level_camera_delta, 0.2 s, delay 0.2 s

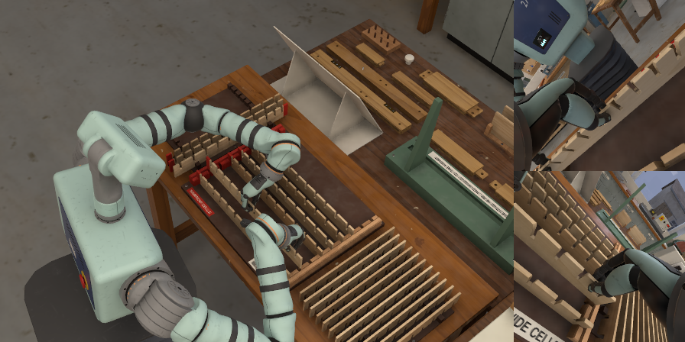R 83 1501 930, 0 100 0, 80 0 60, 1, tips 13 34 105, 18 48 105, 4 48 106. L -22 1502 1068, -6 100 -6, 78 8 62, 2, tips 13 -31 104, 18 -45 105, 3 -46 105. Base. Camera 1585, 0 78 62, 100 0 0

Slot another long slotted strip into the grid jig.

R499505498501500499499t501513496i499493497m499495498 L499504499501501499498t501491497i499507498m500503499 B500500500
